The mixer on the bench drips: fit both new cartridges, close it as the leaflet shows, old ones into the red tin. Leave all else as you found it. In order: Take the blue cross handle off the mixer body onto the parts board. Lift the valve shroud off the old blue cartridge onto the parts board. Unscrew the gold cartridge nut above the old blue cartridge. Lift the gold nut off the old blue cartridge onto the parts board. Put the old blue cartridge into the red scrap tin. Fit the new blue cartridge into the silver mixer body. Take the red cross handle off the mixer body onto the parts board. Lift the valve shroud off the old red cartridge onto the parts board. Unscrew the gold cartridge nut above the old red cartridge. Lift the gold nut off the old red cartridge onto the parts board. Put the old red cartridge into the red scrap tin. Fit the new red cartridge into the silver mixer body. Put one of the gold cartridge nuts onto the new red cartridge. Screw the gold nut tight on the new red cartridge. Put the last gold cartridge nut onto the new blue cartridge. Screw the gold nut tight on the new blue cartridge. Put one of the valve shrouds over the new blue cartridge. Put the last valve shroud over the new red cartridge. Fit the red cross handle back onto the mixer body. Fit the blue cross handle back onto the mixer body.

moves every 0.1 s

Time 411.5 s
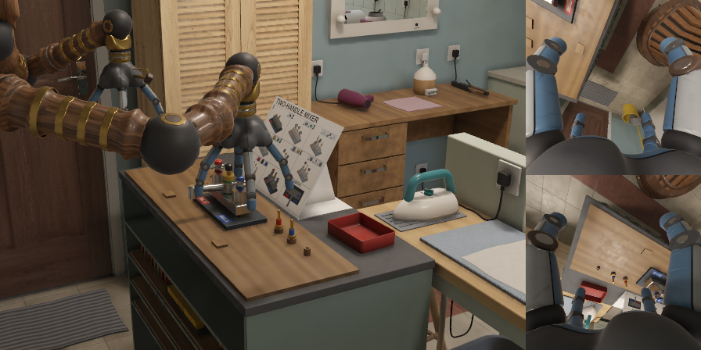C521 R492659659500600500483500599195t500390679i609500679m500609679r391500679e461600560 L403649764500600500517500401196t500610679i610500679m500390679r390500679e317620805

R499499499 L499499499
B503504505
B510514519
B519526537
B525536551
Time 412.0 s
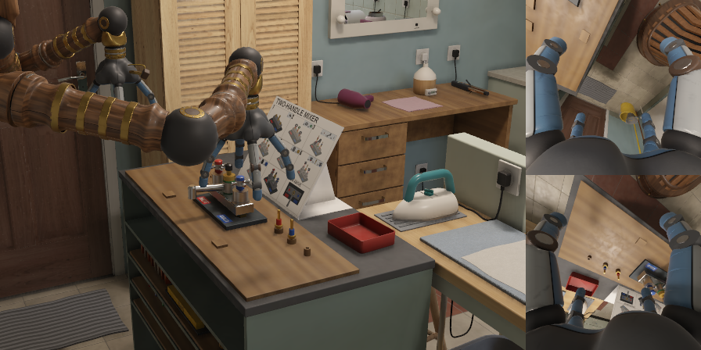C521 R495659680500600501476499597195t500390679i609500679m500609679r391500679e469600575 L397648777500600501525501403196t500610679i610500679m500390679r390500679e310620811

B529543558
B530544559
B527539553
B520529542
B511517526
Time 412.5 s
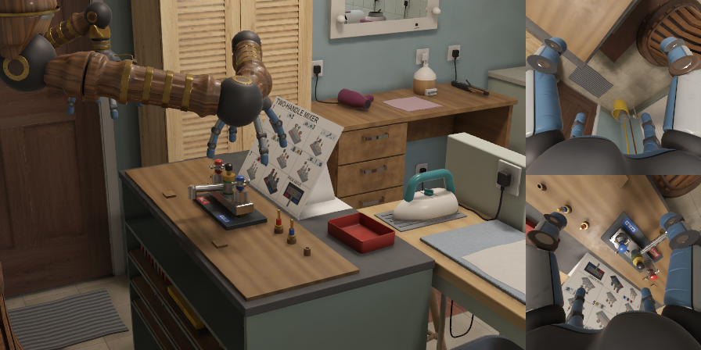C521 R492659739500600499457501590195t500390679i609500679m500609679r391500679e489600630 L378650815500600499543499410196t500610679i610500679m500390679r390500679e285620829

hold
hold
R501500496
hold
hold
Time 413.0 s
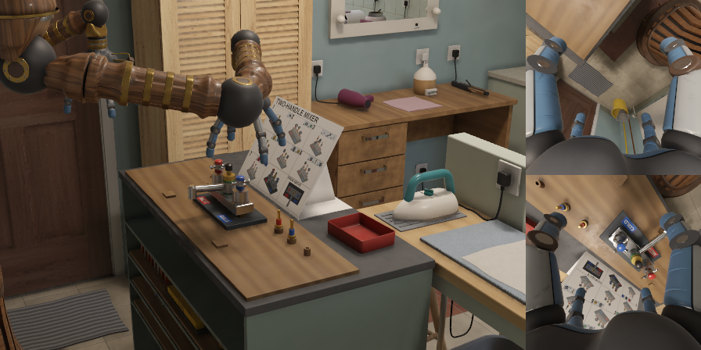C521 R492659737500600500457500590195t500390679i609500679m500609679r391500679e489600634 L377649813500600500543500410196t500610679i610500679m500390679r390500679e283620829

hold
hold
hold
hold
hold
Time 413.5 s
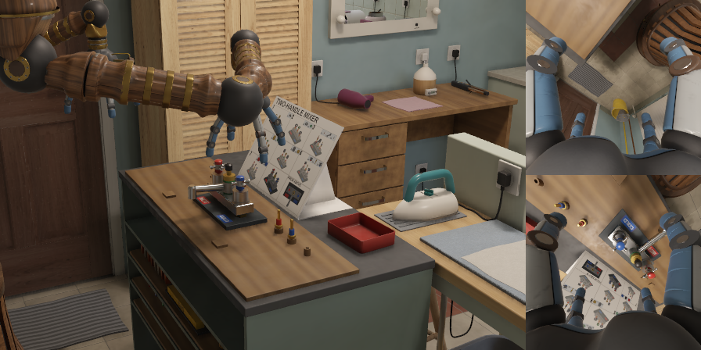C521 R492659738500600500457500590195t500390679i609500679m500609679r391500679e489600634 L377649814500600500543500410196t500610679i610500679m500390679r390500679e283620829

R498495499500503500500t500504500i496500500m500496500r504500500 L495499501
R496491500500509500500t500510500i490500500m500490500r510500500 L488500504
R493491500500518500500t500511500i489500500m500489500r511500500 L480500506
R490493499500528500500t500509500i489500500m500489500r511500500 L474499507
R488497498500535500500t500506500i489500500m500489500r511500500e498507504 L473498507
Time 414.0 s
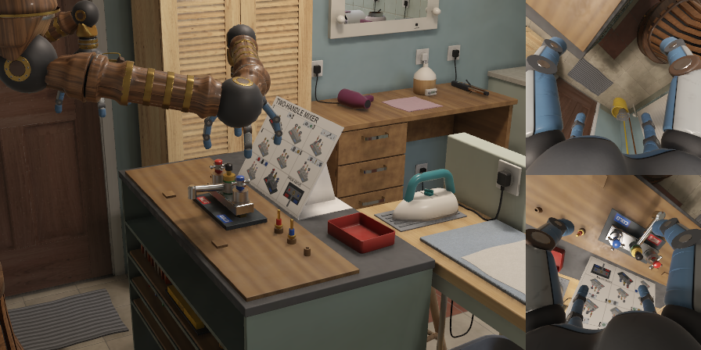C521 R489656738500600500490500600172t500404679i595500679m500595679r405500679e489601635 L368649818500600500543500410196t500610679i610500679m500390679r390500679e274621824

R487502498500538500500t500505500i489500500m500489500r511500500e498507503 L475499506
R490507499500532500500t500506500i489500500m500489500r511500500e501496501 L481499504
R493512499500522500500t500507500i489500500m500489500r511500500e502493500 L488499503
R497512499500511500500t500508500i489500500m500489500r511500500
R498510499t500508500i489500500m500489500r511500500 L499499499
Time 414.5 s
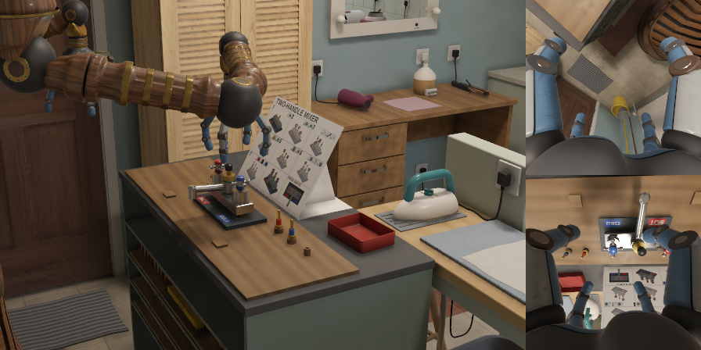C521 R485661738500600499534500594143t500415679i578500679m500578679r422500679e489601635 L360649820500600500543500410196t500610679i610500679m500390679r390500679e265621818

R499506498t500509500i489500500m500489500r511500500
R499501498501500500500t500509500i489500500m500489500r511500500 L499499498
R499499498t500509500i488500500m500488500r512500500
Rt500509500i488500500m500488500r512500500
Rt500510500i488500500m500488500r512500500
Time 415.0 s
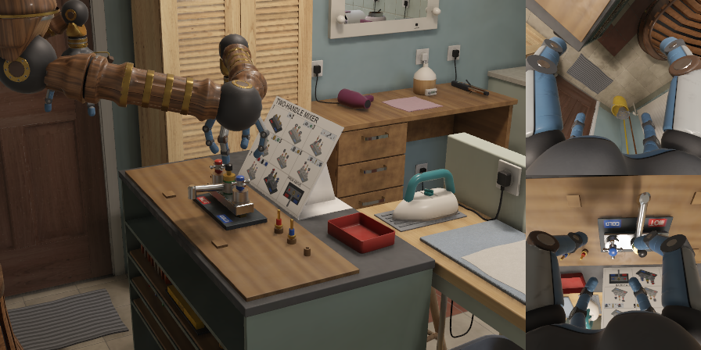C521 R485662738500600500534500594111t500429679i560500679m500560679r440500679e489602634 L360649820500600500543500410196t500610679i610500679m500390679r390500679e265621818

R500499499t500512500i487500500m500487500r513500500
Rt500512500i487500500m500487500r513500500
Rt500512500i487500500m500487500r513500500
Rt500513500i487500500m500487500r513500500
Rt500513499i487500499m500487499r513500499
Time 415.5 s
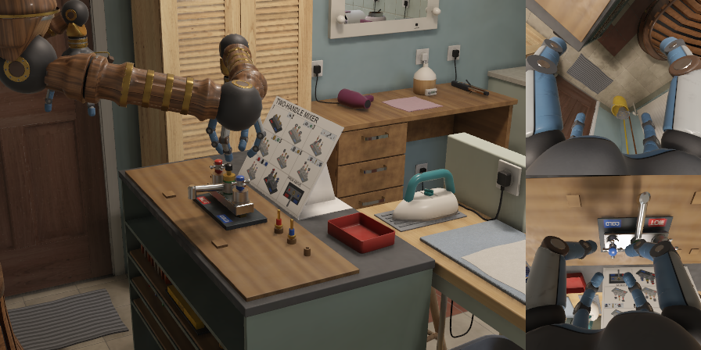C521 R485662738500600500534500594071t500450679i540500679m500540679r460500679e489602634 L360649820500600500543500410196t500610679i610500679m500390679r390500679e265621818

R499499498t500513499i486500499m500487499r514500499 L499499498
Rt500513500i494500500m500494500r506500500 L498498498
R499499498t500511500i495500500m500495500r505500500
Rt500512500i496500500m500496500r504500500
Rt500503498i492500497m500492497r508500497
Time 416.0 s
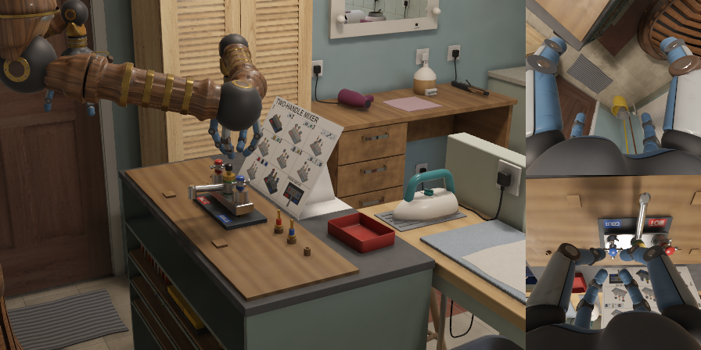C521 R484662738500600500534500594040t500469679i529500679m500529679r471500679e489602634 L360649820500600500543500410196t500610679i610500679m500390679r390500679e265621818

Rt500512494i478500490m500478490r522500490
R500502499t500501500i499500500m500499500r501500500
R501509499t500510497i489500495m500489495r511500495
R503519499t500494503i511500505m500511505r489500505
R505530500500499500500t500497502i506500503m500505503r494500503e497511502 L500499498
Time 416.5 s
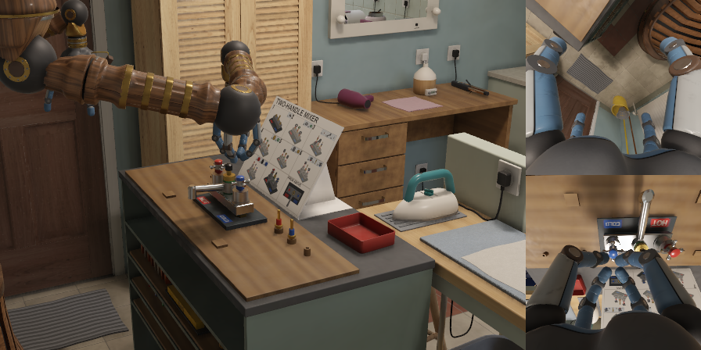C521 R486668739500600500534500594028t500473677i521500676m500521676r479500676e488605634 L360649820500600500543500410196t500610679i610500679m500390679r390500679e265621818

R505537500t500496503i510500504m500510504r490500504
R503538500i505500502m500505502r495500502
R501532499m500503501
R500522498
R499513498
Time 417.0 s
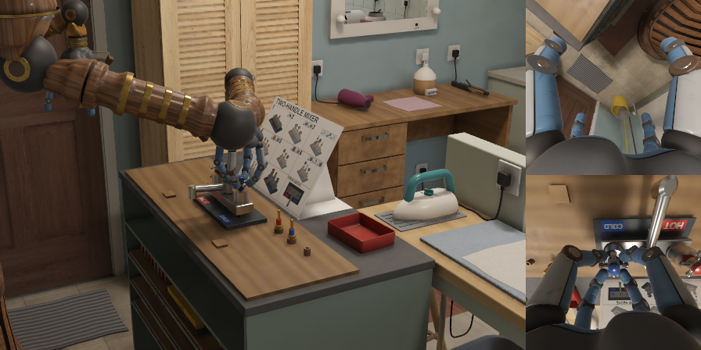C521 R487686739500600500533500594036t500472679i528500679m500527679r472500679e486614634 L360649820500600500543500410196t500610679i610500679m500390679r390500679e265621818

R499505499
hold
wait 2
Rt500505500i495500500m500496500r505500500
hold
Rt500505500i495500500m500495500r505500500
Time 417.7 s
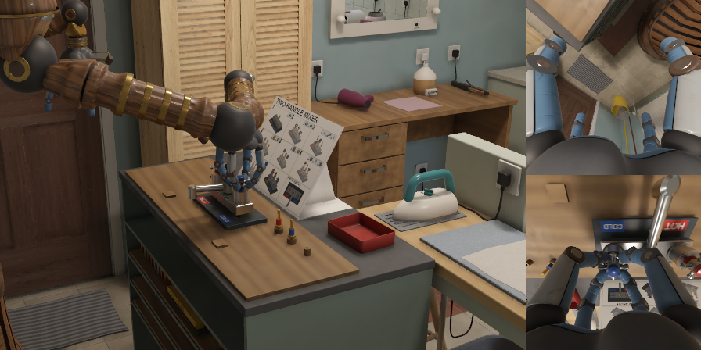C521 R487686739500600500533500594030t500476679i525500679m500525679r475500679e485614634 L360649820500600500543500410196t500610679i610500679m500390679r390500679e265621818

Rt500505500i494500500m500495500r506500500
Rt500505500i495500500m500495500r505500500
Rt500505500i494500500m500495500r506500500
Rt500501500i498500499m500499500r503500499
Rt500505497i491500495m500492496r510500495
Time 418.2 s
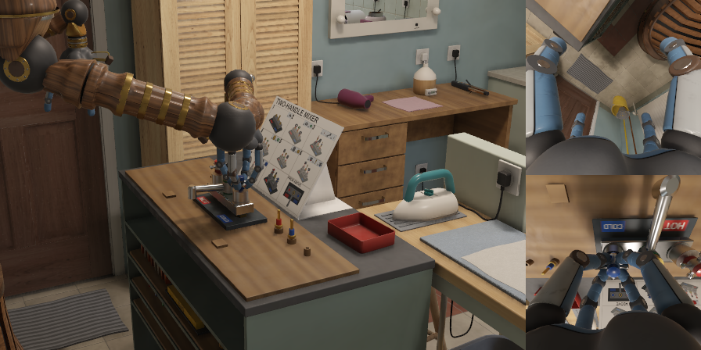C521 R487686739500600500533500594021t500480680i520500680m500521680r480500680e485614634 L360649820500600500543500410196t500610679i610500679m500390679r390500679e265621818

R500499498t500510494i484500490m500485491r516500490
R499493498t500513492i480500488m500480488r520500488e502493502
R499484499m500481489
R500478498
R500476496
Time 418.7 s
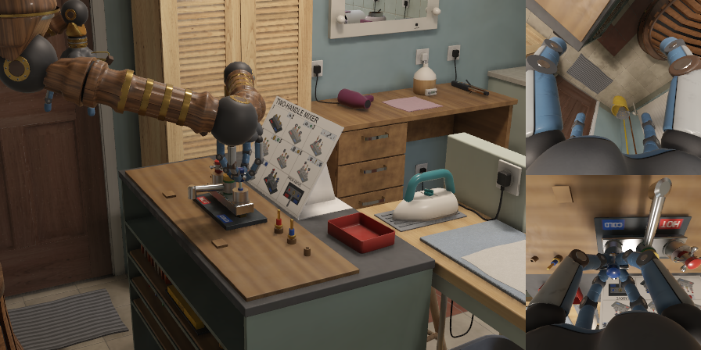C521 R487679739500600500533500594018t500481678i519500679m500519678r481500679e487611634 L360649820500600500543500410196t500610679i610500679m500390679r390500679e265621818

R504480487
R510486476
R515492465e502494469
R518496456
R519499452
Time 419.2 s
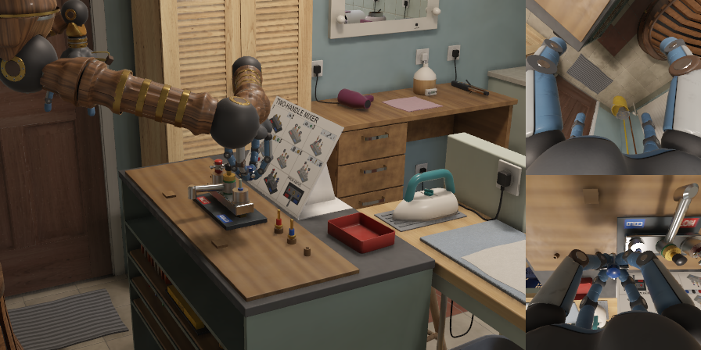C521 R495674722500600500533499594018t500481678i519500679m500519678r481500679e487608620 L360649820500600500543500410196t500610679i610500679m500390679r390500679e265621818

R519500452
R519499453e494497460
R519500453e493495462
R520504453e491498463
R519509454e489502465
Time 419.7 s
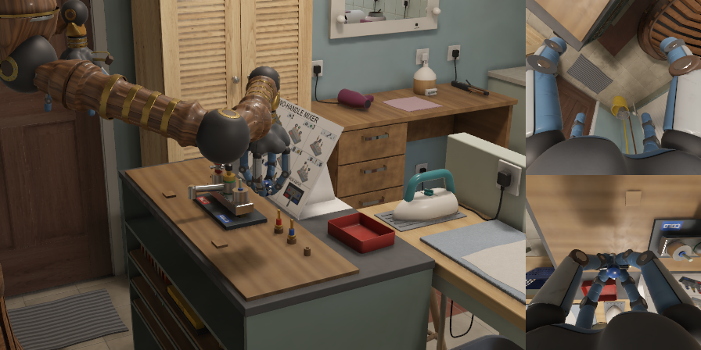C521 R506676696500600501533499594018t500481678i519500679m500519678r481500679e483608596 L360649820500600500543500410196t500610679i610500679m500390679r390500679e265621818

R517518457e487507469
R515527462e486511474
R512537470e487516483
R509542477e489518490
R505544485e490520496
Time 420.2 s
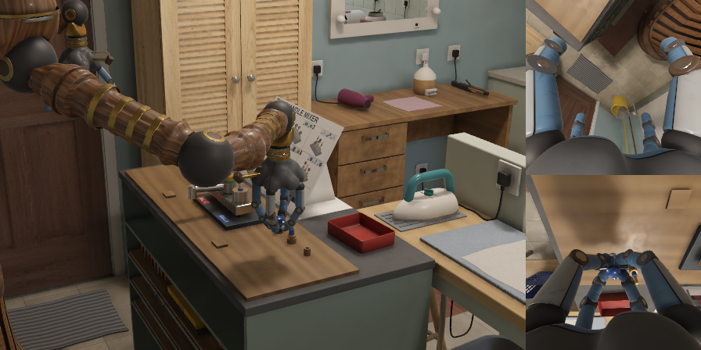C521 R513695679499600500533500594018t500481678i519500679m500519678r481500679e475615582 L360649820500600500543500410196t500610679i610500679m500390679r390500679e265621818

R503543492e492520501
R501535495e494516503
R500525497e496512504
R499516499e498508504
R499510499
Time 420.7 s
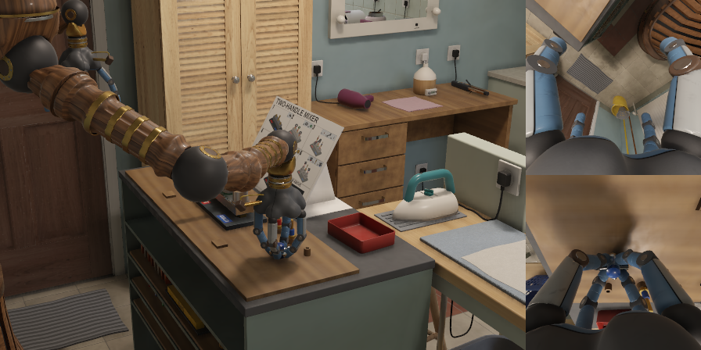C521 R514711677500600500533500594018t500481678i519500679m500519678r481500679e472623583 L360649820500600500543500410196t500610679i610500679m500390679r390500679e265621818

R499505500
hold
R499499499i481501490m499482490r519499489
hold
Rt500509495i486501492m499486492r515499492
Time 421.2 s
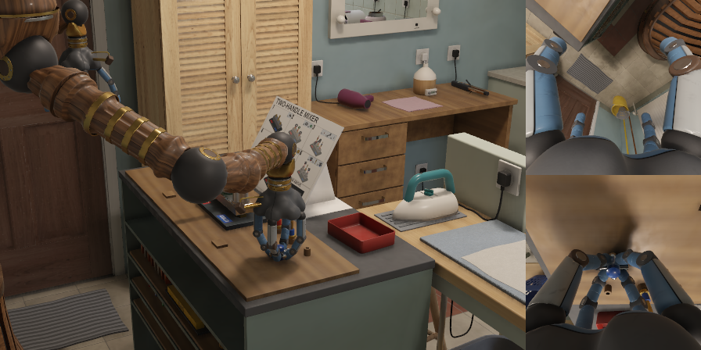C521 R514712677500600500533500594018t500481678i519500679m500519678r481500679e472624583 L360649820500600500543500410196t500610679i610500679m500390679r390500679e265621818

Rt500503499i495500498m500495498r505500498
Rt500499500i501500500m500501500r499500500
R499498499t500499500m500501500r499500500
Rt500498499i501500499m500502499r499500499
Rt500498499i502500499m500502499r498500499
Rt500495500i506500500m500505500r494500500
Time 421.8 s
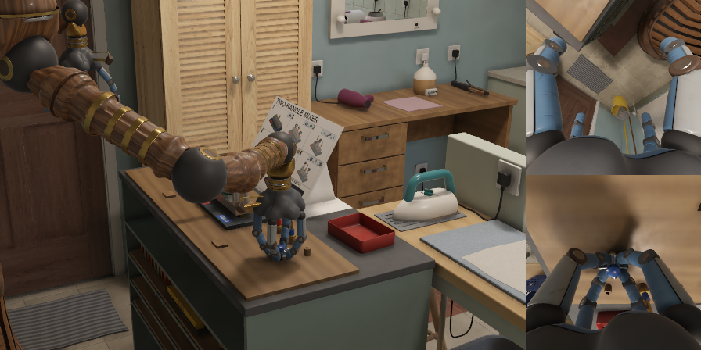C521 R514711677500600500533500594024t500478678i521500679m500522678r478500679e472623583 L360649820500600500543500410196t500610679i610500679m500390679r390500679e265621818

Rt500489501i512500500m500511501r488500500
R500497499i511500500r489500500
R500491499t500493500m500507500
R499483499t500499500i502500500m500502500r498500500
R499473499t500496500i504500500m500505500r496500500
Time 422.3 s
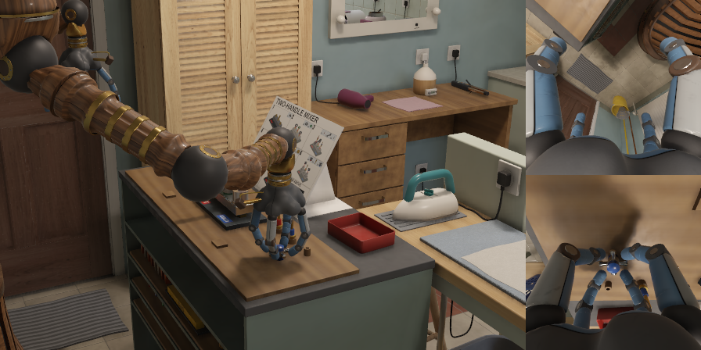C521 R514707677500600500533500594046t500467679i533500679m500533679r467500679e472622582 L360649820500600500543500410196t500610679i610500679m500390679r390500679e265621818

R499464501e508482499
R496456507e511478503
R493454515e512481509
R488459525e515484520
R484466535e517486528
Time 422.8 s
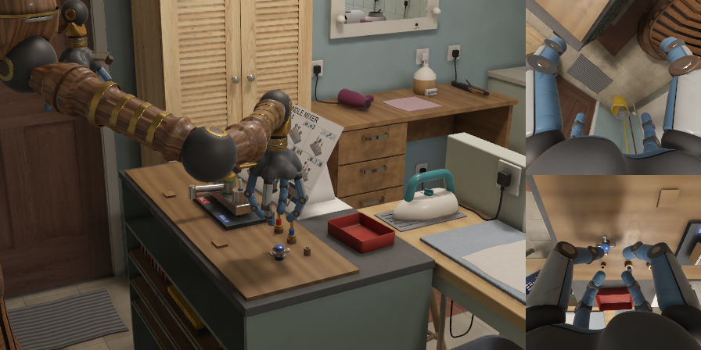C521 R511685684500600500533500594053t500464679i536500679m500537679r463500679e478612585 L360649820500600500543500410196t500610679i610500679m500390679r390500679e265621818

R482475542e516492535
R480482544e515494539
R479487546e513497541
R478491547e511499544
R478495547e509500545
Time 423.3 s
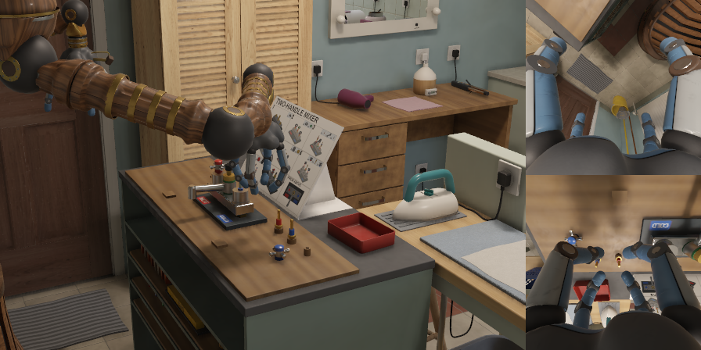C521 R500675710500600500533500594054t500464679i536500679m500537679r463500679e486608606 L360649820500600500543500410196t500610679i610500679m500390679r390500679e265621818

R479498547e507499546
R479500546
R480501544
R483505537
R487509527501501500500e498504528
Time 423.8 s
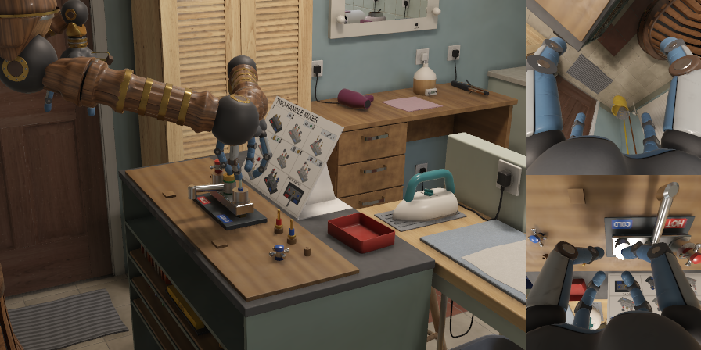C521 R489676735500600499533501594054t500464679i537500679m500537679r463500679e487609631 L360649820500600500543500410196t500610679i610500679m500390679r390500679e265621818

R493515513
R498521503
R499528499
R499532498
R500527498e496511501
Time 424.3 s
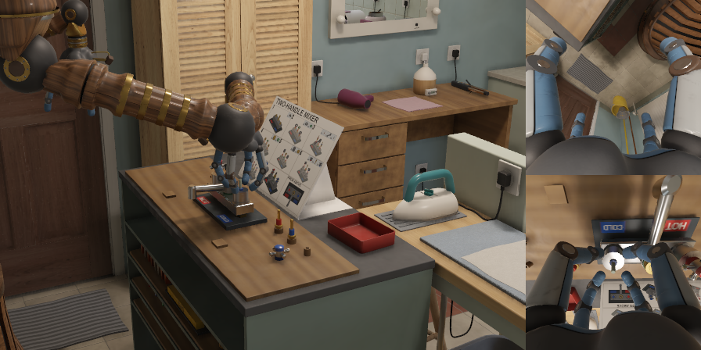C521 R487689739500600500534500594054t500464679i537500679m500537679r463500679e485616635 L360649820500600500543500410196t500610679i610500679m500390679r390500679e265621818

R499517499
R499507499
hold
R500499498
hold
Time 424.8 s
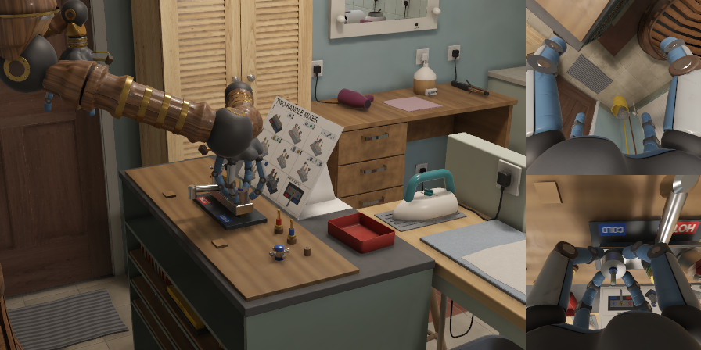C521 R487694739500600500534500594054t500464679i537500679m500537679r463500679e484618635 L360649820500600500543500410196t500610679i610500679m500390679r390500679e265621818

Rt500503500i498500500m500497500r502500500
Rt500505500i496500500m500495500r505500500
Rt500505500i496500500m500495500
R499499499500499500500t500505500i496500500m500495500r505500500
Rt500505500i496500500m500495500r505500500
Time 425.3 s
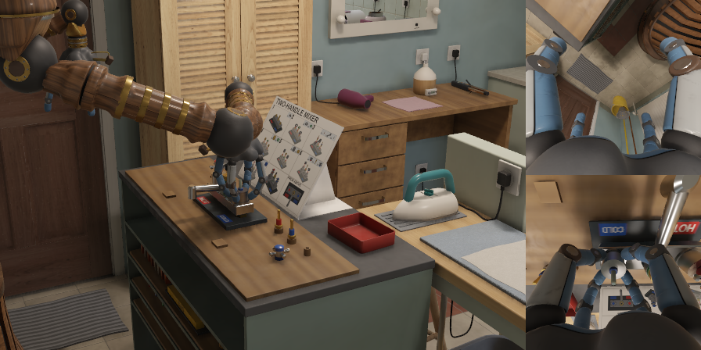C521 R487694739500600500533500594043t500469679i532500679m500532679r468500679e484618635 L360649820500600500543500410196t500610679i610500679m500390679r390500679e265621818

Rt500505500i496500500m500495500r505500500
Rt500499500i495500501m500499500r501500500
Rt500502499i499500500m500497499r503500499
Rt500508496i492500496m500489495r510500495
Rt500513494i486500492m500483492r516500492
Rt500511495i487500493m500484493r515500493
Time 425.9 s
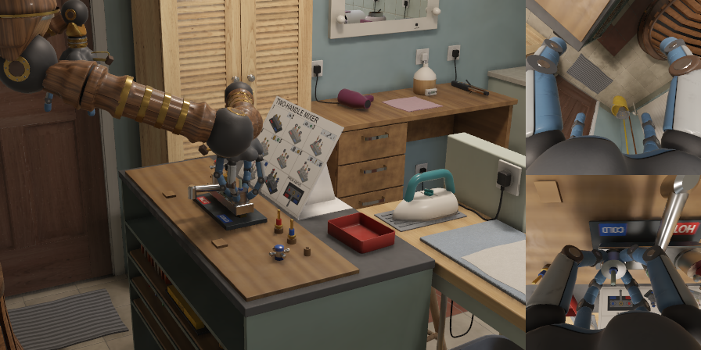C521 R487694739500600500533500594038t500472679i529500678m500530679r471500679e484618635 L360649820500600500543500410196t500610679i610500679m500390679r390500679e265621818

R500495498i488500494r514500494
R500488498
R500479499
R499470499
R499466498e506483502
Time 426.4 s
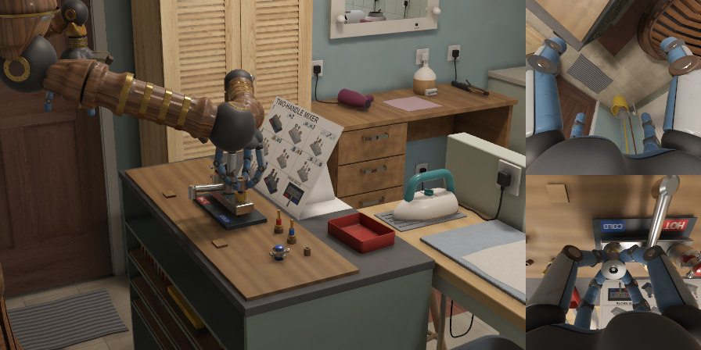C521 R487686739500600500533500594038t500472679i529500678m500530679r471500679e485614634 L360649820500600500543500410196t500610679i610500679m500390679r390500679e265621818

R499468497i487500494m499484493e506482501
R500475492t500512495i485500493m499482492r517500493
R501483481t500513494i483500492m499480490r518500491
R502490467t500514493i482500491r519500490
R502495456m499479490
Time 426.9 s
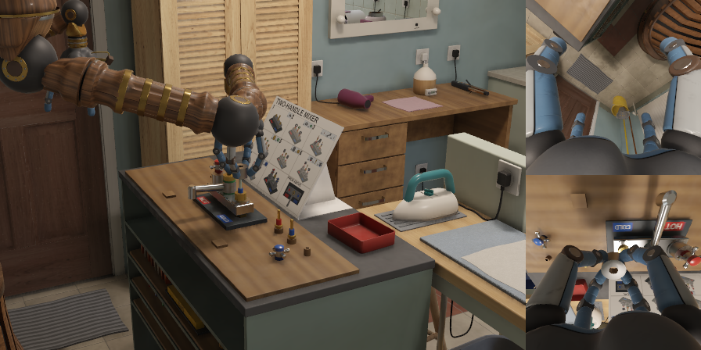C521 R488674729500600500533500594037t500472679i529500678m500529679r471500679e487609626 L360649820500600500543500410196t500610679i610500679m500390679r390500679e265621818

R502498449e497500455
R502500448e495498453
R502501448
R502505449
R502512452
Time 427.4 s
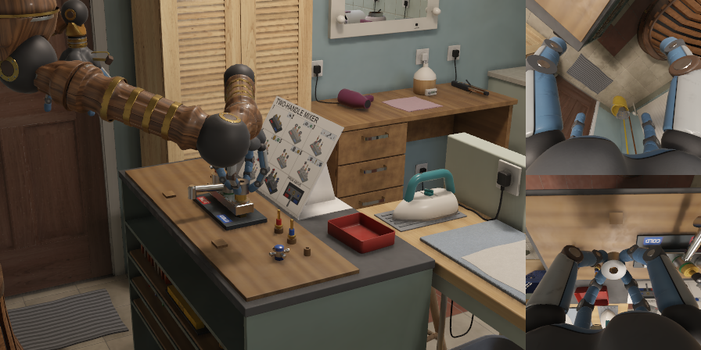C521 R489675701500600501533499594037t500472679i529500678m500529679r471500679e483611599 L360649820500600500543500410196t500610679i610500679m500390679r390500679e265621818

R502523457e484510462
R502534465e484513470
R501542474e485517480
R500545482e486520488
R500545489e489520496
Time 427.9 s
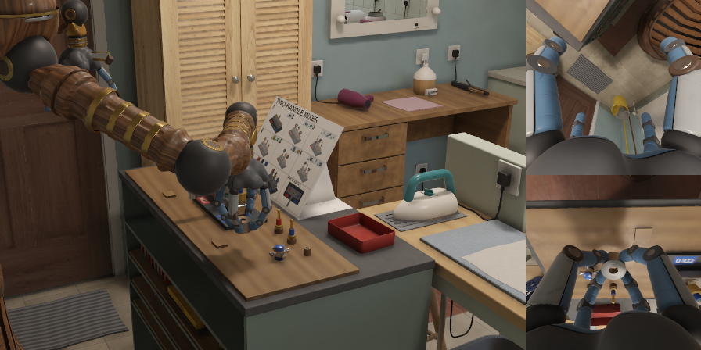C521 R490697686499600500533500594037t500472679i529500678m500529679r471500679e474619583 L360649820500600500543500410196t500610679i610500679m500390679r390500679e265621818

R500539494e492517499
R499530497e494514501
R499520498e496510502
R499514499e497506502
R500507499
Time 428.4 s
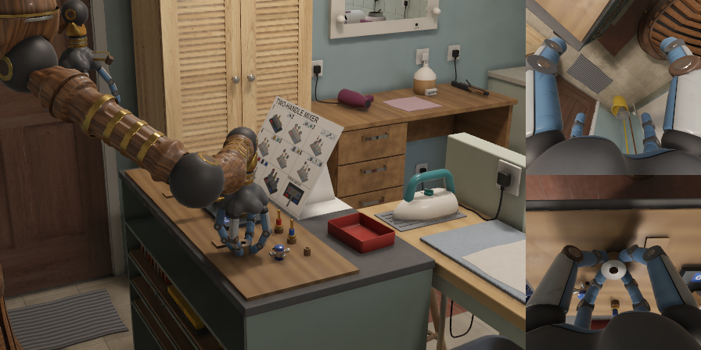C521 R490711685500600500533500594037t500472679i529500678m500529679r471500679e470626583 L360649820500600500543500410196t500610679i610500679m500390679r390500679e265621818

R500502499
R499500499
hold
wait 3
R499500500
hold
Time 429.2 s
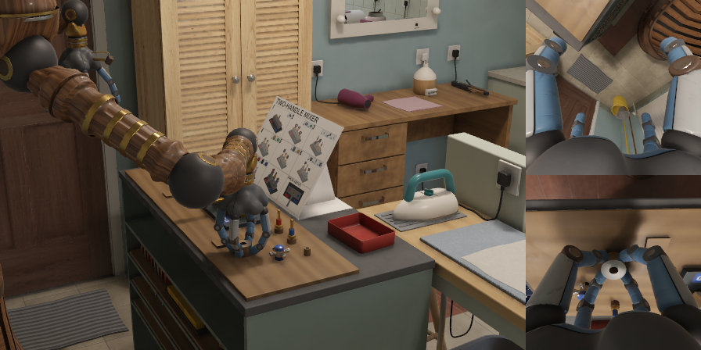C521 R490711685500600500533500594037t500472679i529500678m500529679r471500678e470626583 L360649820500600500543500410196t500610679i610500679m500390679r390500679e265621818

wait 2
Rt500507497i491500496m500489495r510500496
Rt500501500i499500500m500499500r501500500
R500499499t500499500i501500500m500501500r499500500
Rt500499500i501500500m500501500r499500500
Rt500498499i502500499m500502499r498500499
Rt500498499i502500499m500502499r498500499
R499499499t500493500i506500500m500506500r494500500
R499497499t500494500m500505500
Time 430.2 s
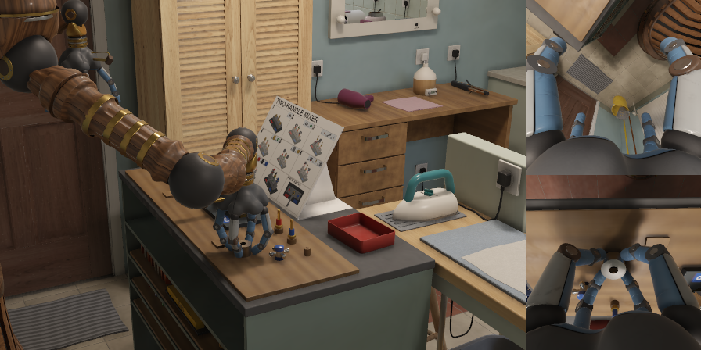C521 R490711685500600500533500594047t500467679i533500678m500534679r467500678e470626583 L360649820500600500543500410196t500610679i610500679m500390679r390500679e265621818

R500491499
R500482499t500504500i498500500m500496500r503500500
R499470499500501500500i496500500r505500500
R499460502500504500500t500505500i496500500m500495500r505500500
R499455509500511500500t500501500i499500500m500498500r501500500e512485509
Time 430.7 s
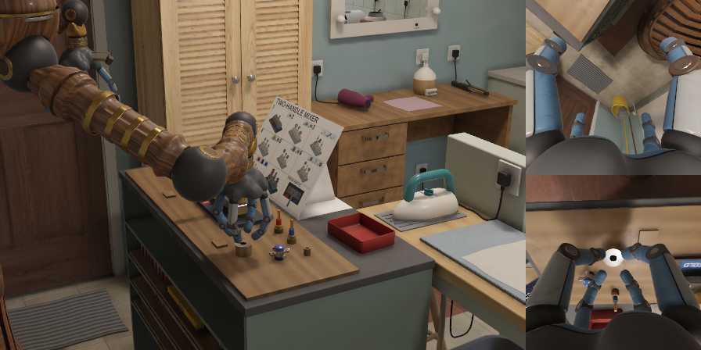C521 R490698686500600500536500593045t500468679i533500679m500532679r468500679e472622583 L360649820500600500543500410196t500610679i610500679m500390679r390500679e265621818

R498454518500519500500t500504499i494500498m500493498r506500498e515486518
R498459529500529500500t500501500i498500500m500499500r501500500
R498467538500537500500t500503499i496500499m500495498r505500498
R497477542500542501500t500499501i501500501m500502501r499500501e512507546
R496484542500543501500e509509547
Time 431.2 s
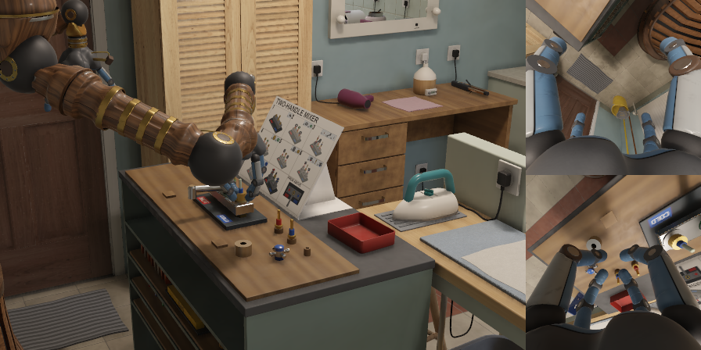C521 R489678703500600500582500557037t500471678i530500678m500528678r472500678e480620599 L360649820500600500543500410196t500610679i610500679m500390679r390500679e265621818

R496490542500544500500e506510547
R496494543500545499500e504509548
R497497544500545499500r499500500e501511548
R497500544501545499500e497512547
R497502541501542499500e497507543
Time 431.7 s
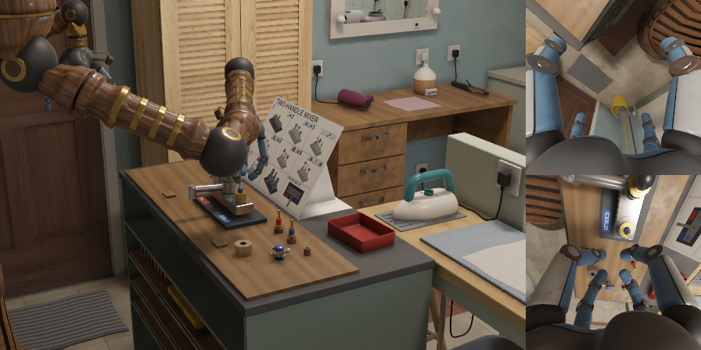C521 R488675727499600499597500474041t500469679i531500679m500530679r470500679e481626626 L360649820500600500543500410196t500610679i610500679m500390679r390500679e265621818

R497505533501535499500e502494532
R497509523501525499500e506485519
R499515511501513499500e505488508
R500522503501505500500e500500501
R500530499e495511498
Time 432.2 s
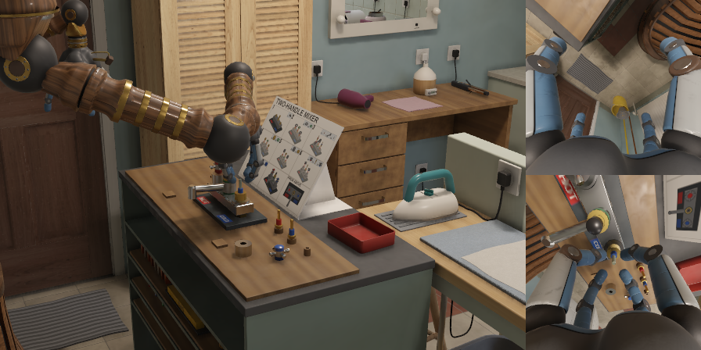C521 R487682739500600499578500437041t500469679i531500679m500530679r469500679e482622636 L360649820500600500543500410196t500610679i610500679m500390679r390500679e265621818

R500532498e494514498
R500526498e495511499
R499515499
R499506499
hold
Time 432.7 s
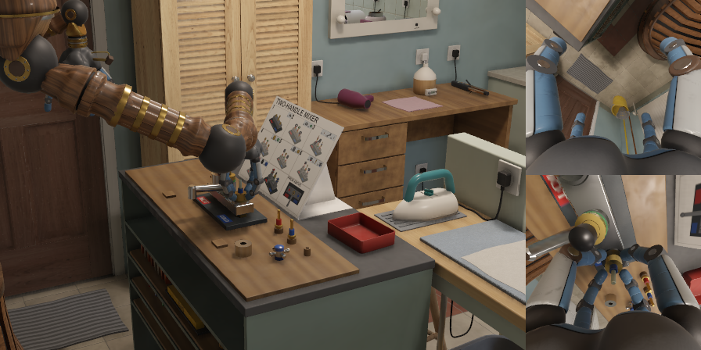C521 R487694739500600500578500438041t500469679i531500679m500530679r469500679e480627635 L360649820500600500543500410196t500610679i610500679m500390679r390500679e265621818

hold
hold
hold
Rt500505500i497500500m500496500r504500500
Rt500506500i496500500m500495500r505500500
Rt500506500i495500500m500495500r505500500
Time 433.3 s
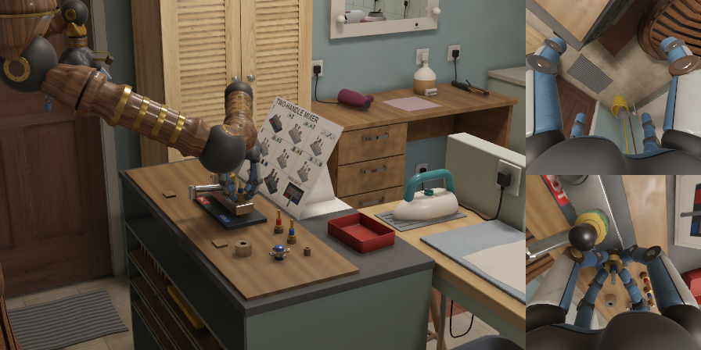C521 R487694739500600500578500438033t500474679i528500679m500527679r473500679e480628635 L360649820500600500543500410196t500610679i610500679m500390679r390500679e265621818

Rt500506500i495500500m500494500r505500500
Rt500506500i495500500m500497500r505500500
Rt500501499i495500500m500500499r505500500
Rt500506497i494500497m500492496r506500497
Rt500512493i486500492m500482491r514500492
Rt500517491i478500487m500475487r522500487
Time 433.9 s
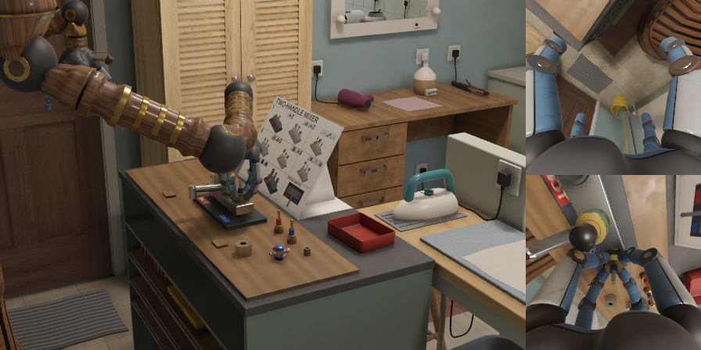C521 R487694739500600500578500438028t500477679i524500679m500525679r477500679e480628635 L360649820500600500543500410196t500610679i610500679m500390679r390500679e265621818

Rt500518490i477500487m500475486r523500486
R500499498r522500487
R500498498i478500488
Rm500476487
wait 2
R500498498500492500500
